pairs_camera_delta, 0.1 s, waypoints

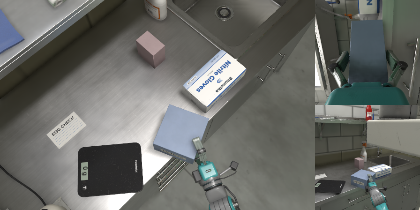R 124 127 1059, -35 -87 36, 4 37 93, 95. Camera 1985, -4 -37 -93

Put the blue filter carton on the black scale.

position x=+0 y=+0 z=+0 rotation rx=-0.2 ry=+0.1 rz=-0.7 grip=-40
